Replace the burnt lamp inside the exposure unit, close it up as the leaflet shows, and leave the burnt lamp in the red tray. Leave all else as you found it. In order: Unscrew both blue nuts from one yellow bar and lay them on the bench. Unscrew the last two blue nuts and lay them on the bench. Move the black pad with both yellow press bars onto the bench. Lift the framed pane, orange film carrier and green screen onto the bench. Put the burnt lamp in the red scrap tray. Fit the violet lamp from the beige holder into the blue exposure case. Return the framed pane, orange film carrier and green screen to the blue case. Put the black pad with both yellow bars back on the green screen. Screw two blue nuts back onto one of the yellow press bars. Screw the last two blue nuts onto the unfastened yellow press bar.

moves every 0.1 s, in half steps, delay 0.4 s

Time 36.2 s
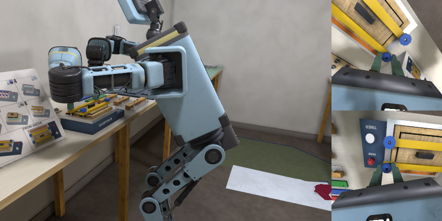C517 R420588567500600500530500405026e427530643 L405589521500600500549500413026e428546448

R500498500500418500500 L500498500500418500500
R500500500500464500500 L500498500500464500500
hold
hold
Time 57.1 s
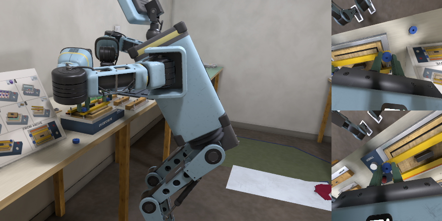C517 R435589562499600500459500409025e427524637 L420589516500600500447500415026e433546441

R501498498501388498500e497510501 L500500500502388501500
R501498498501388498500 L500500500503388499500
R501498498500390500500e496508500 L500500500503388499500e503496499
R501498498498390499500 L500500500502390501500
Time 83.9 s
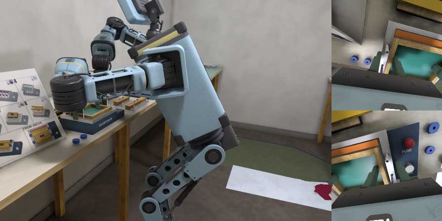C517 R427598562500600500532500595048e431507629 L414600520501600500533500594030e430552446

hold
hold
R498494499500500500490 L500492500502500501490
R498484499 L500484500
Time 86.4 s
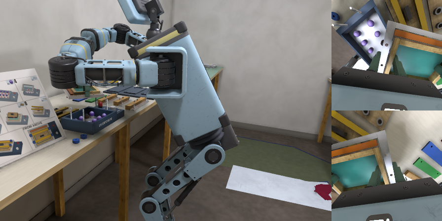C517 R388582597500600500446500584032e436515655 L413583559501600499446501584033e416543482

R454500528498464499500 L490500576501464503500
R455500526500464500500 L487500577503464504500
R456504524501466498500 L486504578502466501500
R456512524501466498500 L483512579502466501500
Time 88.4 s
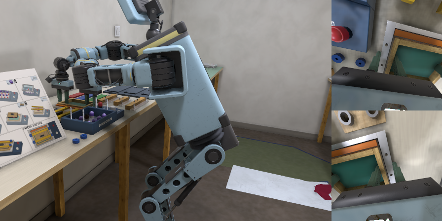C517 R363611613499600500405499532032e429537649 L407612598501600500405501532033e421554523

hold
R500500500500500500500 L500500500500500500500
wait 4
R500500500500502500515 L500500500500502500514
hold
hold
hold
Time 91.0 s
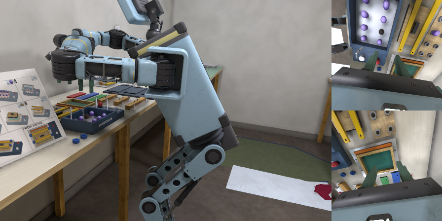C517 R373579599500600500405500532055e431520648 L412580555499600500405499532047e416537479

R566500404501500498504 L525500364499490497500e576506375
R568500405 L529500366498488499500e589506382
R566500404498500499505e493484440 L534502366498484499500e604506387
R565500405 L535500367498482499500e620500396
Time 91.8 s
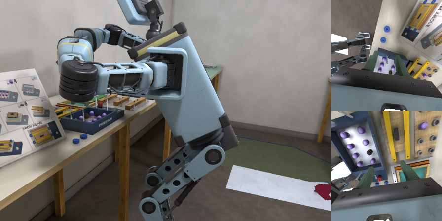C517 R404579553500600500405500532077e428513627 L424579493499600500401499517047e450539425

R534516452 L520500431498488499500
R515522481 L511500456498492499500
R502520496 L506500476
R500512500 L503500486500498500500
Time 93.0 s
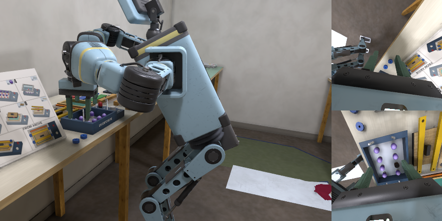C517 R417585534500600500405500532080e428515608 L432579464500600500400500499047e486538410

R486552549
R491558534
R497556519
R499550506
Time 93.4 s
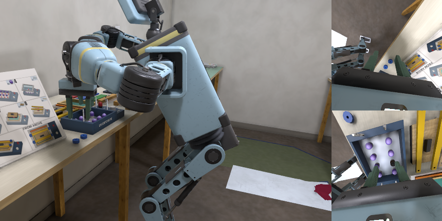C517 R414592544500600500405500532033e426518617 L432579464500600500400500499047e486538410

R499538502e497514496
R500524500
R500510500
R501504498
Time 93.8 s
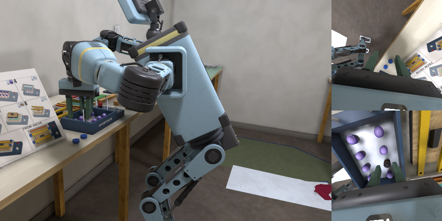C517 R413605549500600500405500532033e425525621 L432579464500600500400500499047e486538410

hold
R500500500500500500483
hold
hold
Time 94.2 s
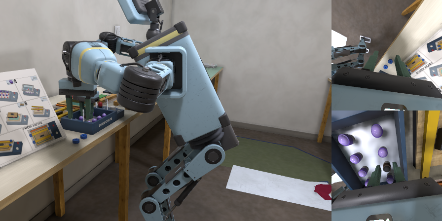C517 R413608549500600500405500533033e424526620 L432579464500600500400500499047e486538410

hold
hold
R501500498500500500494
hold
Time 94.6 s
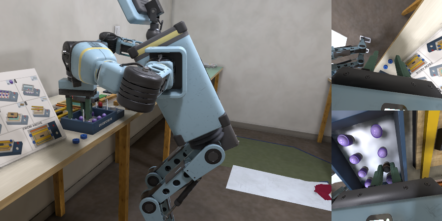C517 R413608549500600501405500533020e424526620 L432579464500600500400500499047e486538410

hold
R500490500
R500478500
R500468500
R500458500
R497442501
R489430503
R461438514
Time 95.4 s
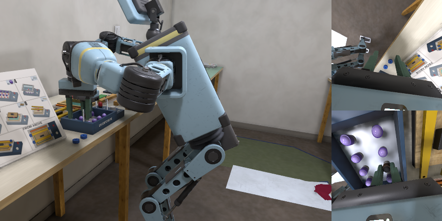C517 R413605549500600500405500532020e425524620 L432579464500600500400500499047e486538410

R431456525
R408478533499502502500
R396496539499504506500e499508511
R392504543499506515500
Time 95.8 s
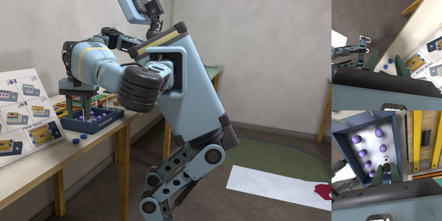C517 R411592550500600500405500532020e426518623 L432579464500600500400500499047e486538410

R391504545498508521500
R392506547496510525500
R391508549496510529500
R391508549495512531500
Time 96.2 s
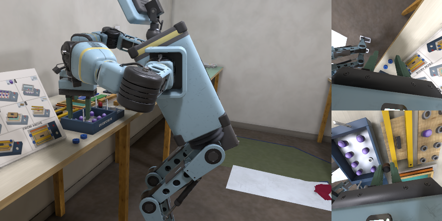C517 R390588557497600500406497534020e426519626 L432579464500600500400500499047e486538410

R391506549495512531500
R394506548493512530500
R403506544493510530500e497518505
R423504535494508524500e497510501
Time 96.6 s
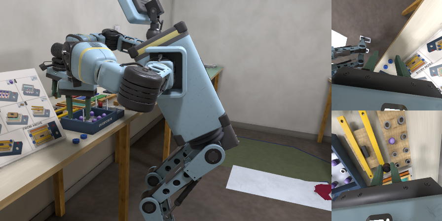C517 R367589568478598498411481542020e426523629 L432579464500600500400500499047e486538410

R448500522496504516500
R475500509498502508500
R493502501
hold
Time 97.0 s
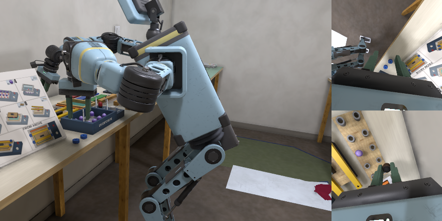C517 R345591579458591497421465550020e425527630 L432580464500600500400500499047e486539410

hold
hold
B502503502
B506508506
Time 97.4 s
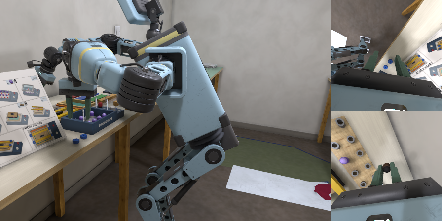C517 R340591581453588496424462552020e425528630 L432579464500600500400500499047e486539410

R498500499 B510514510
B514520513
B517525516
B520529518
B522532521
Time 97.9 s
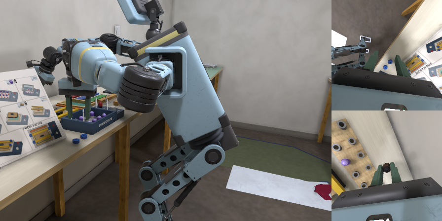C517 R337590575453588495423462551020e421528625 L432579459500600500400500497047e486539407

B523534522
B524535523
R500500500499500502500 B524535523
R500500500 B523534523
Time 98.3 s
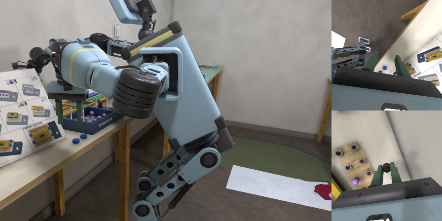C517 R328590556453588493420462547020e408528607 L428579445500600500400500492047e485539393

B521532521
B520529519
B517525516
B514520513
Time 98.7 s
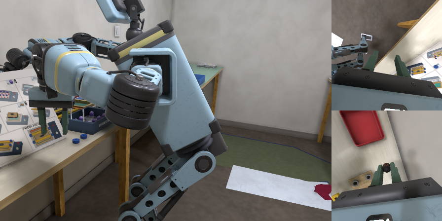C517 R317591527454588490418461541020e393528585 L425579424500600500401500485047e486539376

B510515510
B507509507
hold
hold
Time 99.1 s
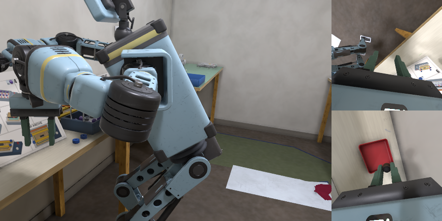C517 R309591502454588487415461536020e383528567 L423580405500600500402500479047e486539363

hold
hold
hold
hold
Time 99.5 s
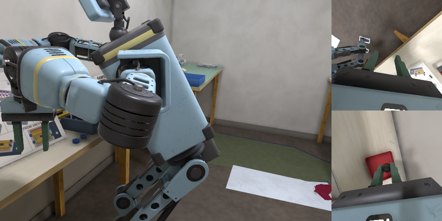C517 R308591497454588486415461535020e381528563 L423580402500600500402500478047e487539361

L500500500
hold
hold
R500522504
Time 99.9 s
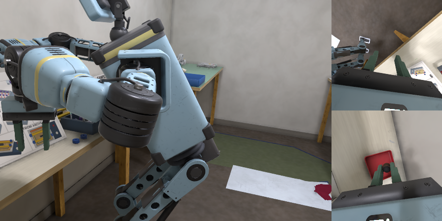C517 R308591498454588486415461535020e381528563 L423579402500600500402500478047e487539361

R500546509
R499562511
R498562508
R499552506
R499536502
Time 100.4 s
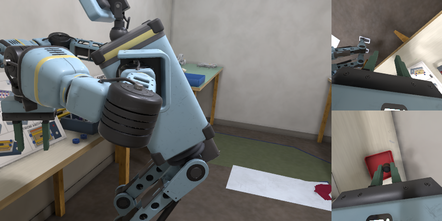C517 R308595498454588486415461535020e381530564 L423579402500600500402500478047e487539361

R500524500
R500516500
hold
hold
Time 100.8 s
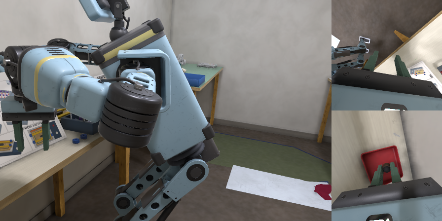C517 R308606500454588486415461535020e380536564 L423579402500600500402500478047e487539361

hold
R500500500500500500522
hold
hold
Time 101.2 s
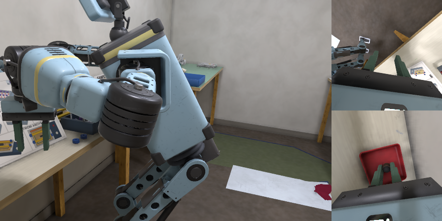C517 R308609500454588486415461535020e380538563 L423579402500600500402500478047e487539361

hold
R503494499
R506476501
R505454503
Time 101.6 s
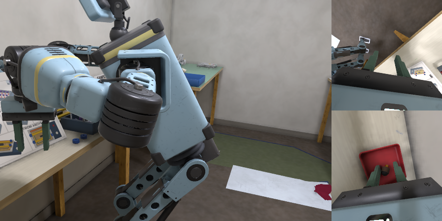C517 R308609500454588486415461535042e380538563 L423579402500600500402500478047e487539361

R507444504
R510444503
R508450502
R506462501
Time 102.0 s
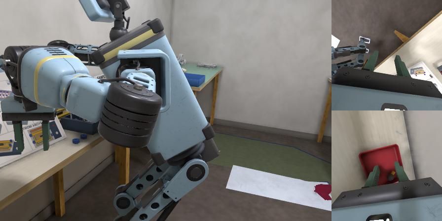C517 R308605500454588486415461535042e380534565 L423580402500600500402500478047e487539361

R504476502
R502486501
R500492500
R500494500
